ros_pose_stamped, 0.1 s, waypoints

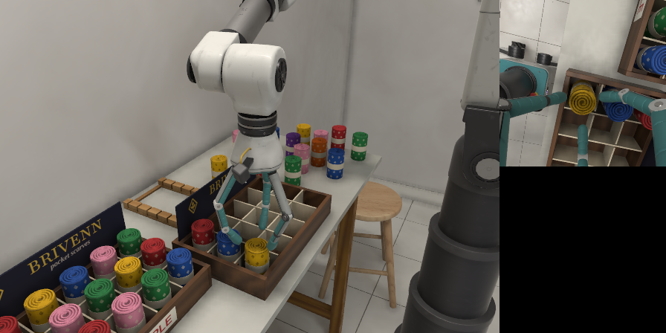R 320 160 104, 2 -1 -100, 96 -27 2, 54, tips 0 -33 199, 29 17 199, -29 17 199. Base. Camera 28 640 531, 48 -75 -46, -85 -53 -2
pose: {position: {x: 0.3198, y: 0.1602, z: 0.1036}, orientation: {x: 0.798, y: 0.603, z: 0.006, w: 0.009}}
gripper: {position: 0.0536}
thumb: {thumb_x: 0.0000, thumb_y: -0.0329, thumb_z: 0.1990}
index: {index_x: 0.0290, index_y: 0.0166, index_z: 0.1993}
middle: {middle_x: -0.0287, middle_y: 0.0167, middle_z: 0.1995}
base: {forward: 0.0000, left: 0.0000, turn_left: 0.000}

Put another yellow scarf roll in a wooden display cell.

pose: {position: {x: 0.3378, y: 0.1434, z: 0.1333}, orientation: {x: 0.836, y: 0.548, z: 0.002, w: 0.014}}
thumb: {thumb_x: 0.0000, thumb_y: -0.0321, thumb_z: 0.1989}
index: {index_x: 0.0283, index_y: 0.0166, index_z: 0.1992}
middle: {middle_x: -0.0292, middle_y: 0.0169, middle_z: 0.1995}
